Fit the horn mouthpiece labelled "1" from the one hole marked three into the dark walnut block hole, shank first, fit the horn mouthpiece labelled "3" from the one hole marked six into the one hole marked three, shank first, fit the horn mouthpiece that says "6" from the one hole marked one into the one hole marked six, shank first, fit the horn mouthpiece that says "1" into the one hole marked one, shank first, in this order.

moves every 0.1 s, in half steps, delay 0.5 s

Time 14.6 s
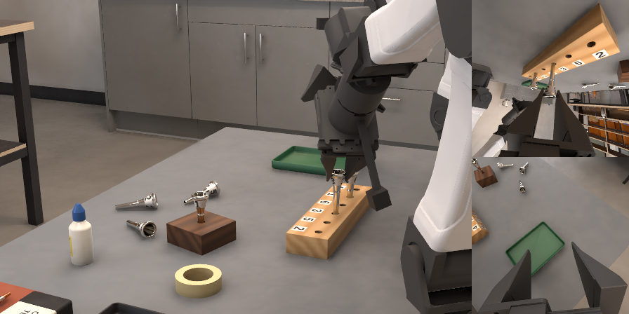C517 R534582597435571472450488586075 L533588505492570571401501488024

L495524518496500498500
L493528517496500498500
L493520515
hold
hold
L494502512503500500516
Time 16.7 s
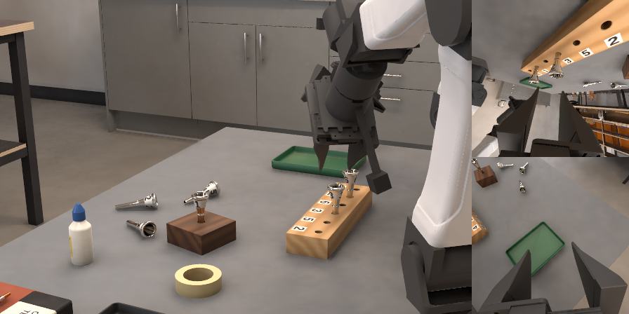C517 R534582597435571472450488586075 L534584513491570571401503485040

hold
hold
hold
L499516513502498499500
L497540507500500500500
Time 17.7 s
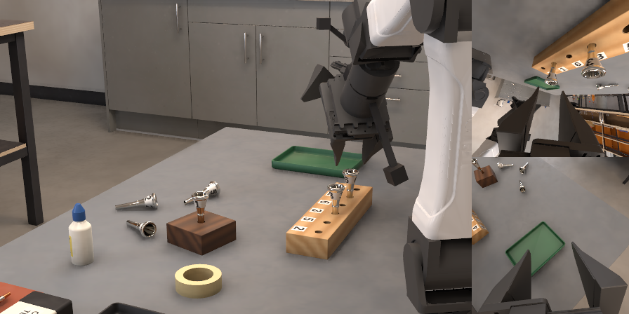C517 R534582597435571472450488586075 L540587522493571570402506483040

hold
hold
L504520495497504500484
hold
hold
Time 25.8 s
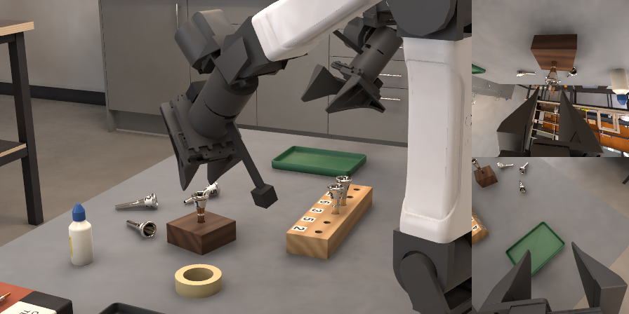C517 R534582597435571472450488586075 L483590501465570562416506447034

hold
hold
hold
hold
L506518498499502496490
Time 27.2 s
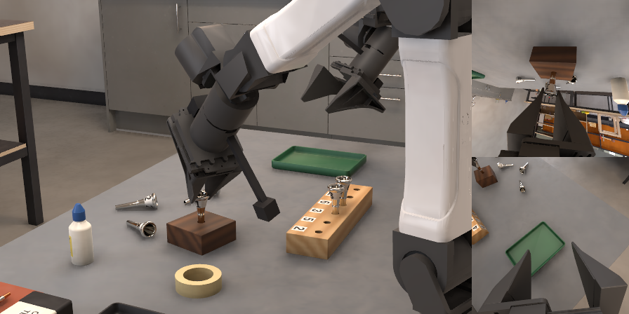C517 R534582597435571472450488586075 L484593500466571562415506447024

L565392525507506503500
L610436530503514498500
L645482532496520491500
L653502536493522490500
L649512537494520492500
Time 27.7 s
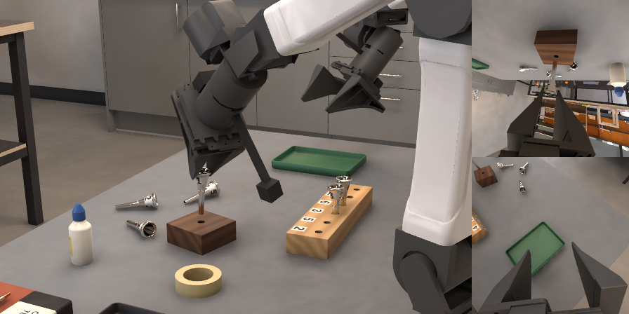C517 R534582597435571472450488586075 L485582500463566565415505447024

L642512542497520492500
L636502551503520498500
L629488565510520500500
L626486575513522501500
L614520564510520500500
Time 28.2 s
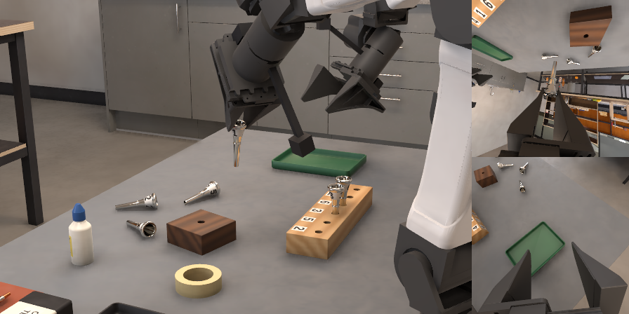C517 R534582597435571472450488586075 L501569507470563572410505457024

L595562548504516499500
L562590532499508498500
L535604515
L513590501492498499500
L502562499492496499500
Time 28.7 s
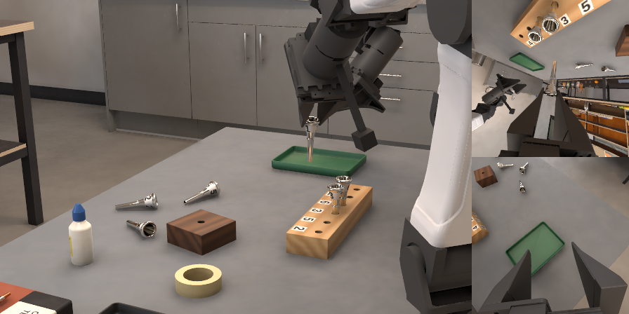C517 R534582597435571472450488586075 L527570517485564575404507474024

L500532503
hold
hold
hold
L498504511503498500500
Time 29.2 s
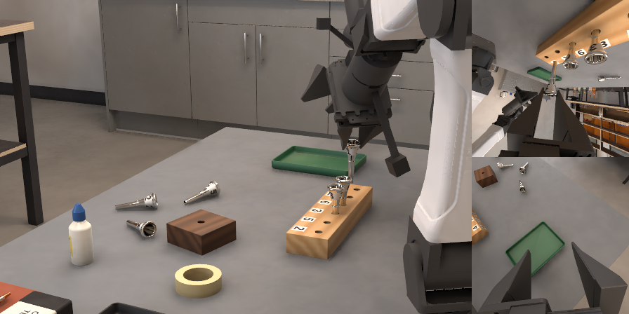C517 R534582597435571472450488586075 L541583521493566574402508483024

L497498520506500501500
hold
L497500517503500500500
L498498514
hold
hold
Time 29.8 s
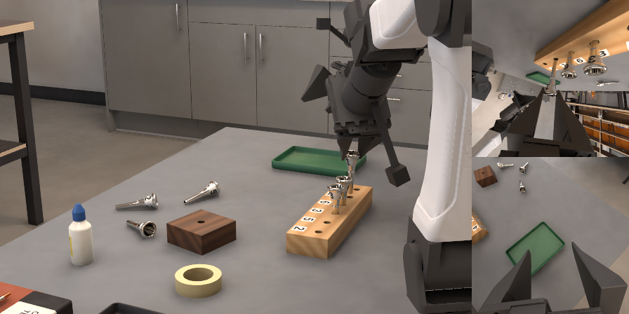C517 R534582597435571472450488586075 L540585521493567574402508483024

hold
L499500508500500500500
L499506506497500500500
L499512506
L499518506494500499500
L499522506494500499500
L497524507494500499500
L496524512
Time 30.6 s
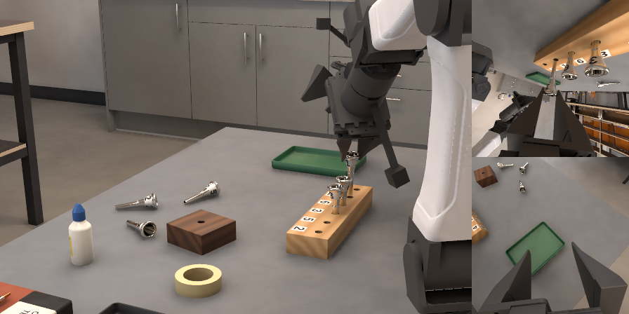C517 R534582597435571472450488586075 L540586522493567574402508483024

L498524518
L498526518497500500500
L498524518
hold
hold
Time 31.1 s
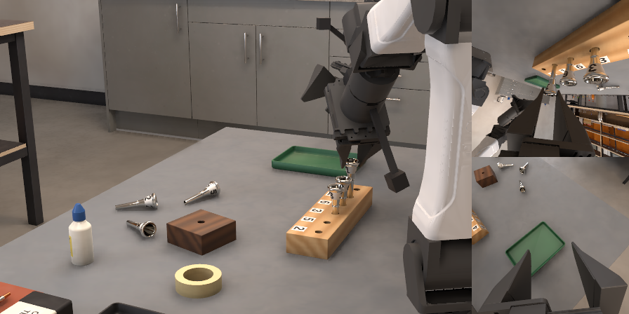C517 R534582597435571472450488586075 L540589522493569572402508482024

hold
L498502514502500499516
hold
hold
hold
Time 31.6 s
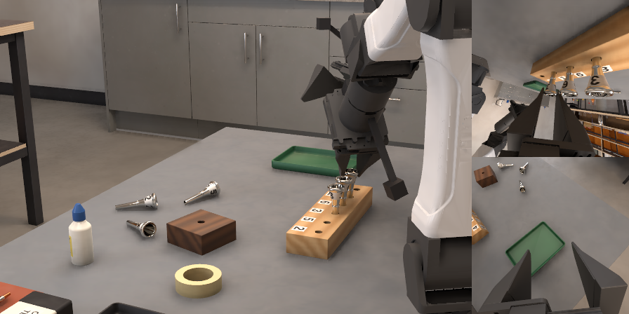C517 R534582597435571472450488586075 L540593523493571570402508482024

L498492511
L500462500500500500500
L501430484500500500503
L501406470
L501390453500500500507
L505390435500502500500
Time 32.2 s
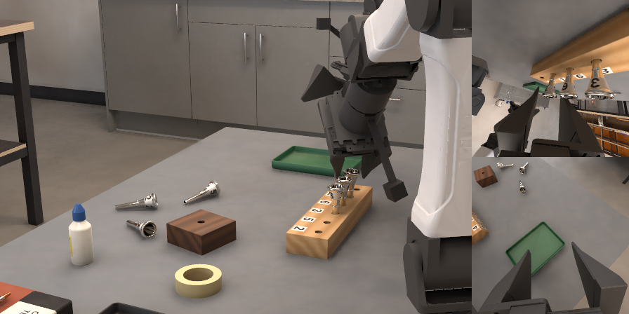C517 R534582597435571472450488586075 L540593523493572569402508482040

L511406421
L509428430497504500500
L506444447502502499500
L502458469503502500500
hold
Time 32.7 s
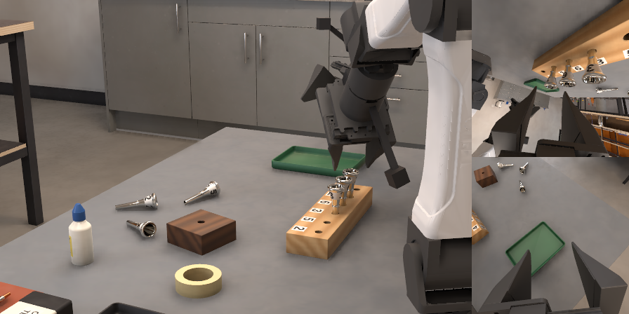C517 R534582597435571472450488586075 L540586521493572569402508482048

hold
hold
hold
hold
hold
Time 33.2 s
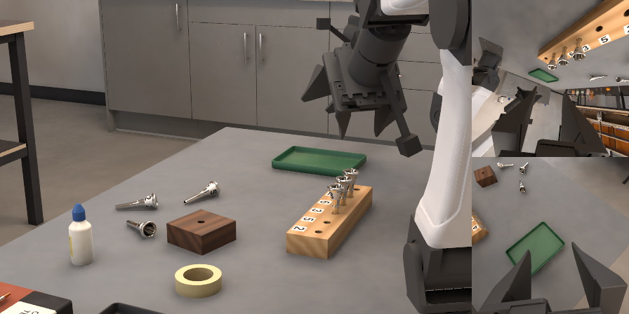C517 R534582597435571472450488586075 L541573511493571571402508482048

hold
hold
hold
hold
hold
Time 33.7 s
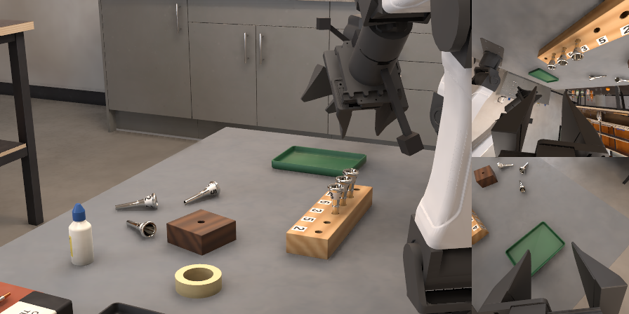C517 R534582597435571472450488586075 L541573510493571570402508482048

hold
hold
hold
hold
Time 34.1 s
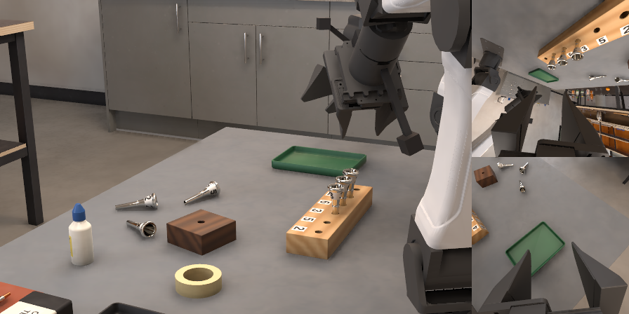C517 R534582597435571472450488586075 L541573510493571570402508482048

hold
hold
L498480501
done
